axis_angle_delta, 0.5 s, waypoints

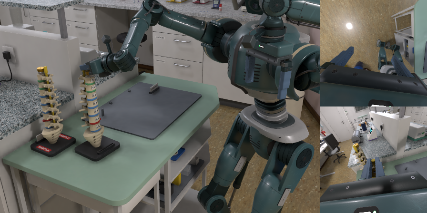R 603 -321 1158, 44 -85 -29, -89 -46 -1, 11. L 322 335 1261, 0 0 -100, 0 -100 0, 110. Base. Camera 954 999 1639, -40 -80 -44, -89 46 -2

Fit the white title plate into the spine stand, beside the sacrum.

right position: -0.1 0.2 0.0; gripper: 2.2
left position: 0.0 0.0 0.0
base: 0.0 0.0 0.0
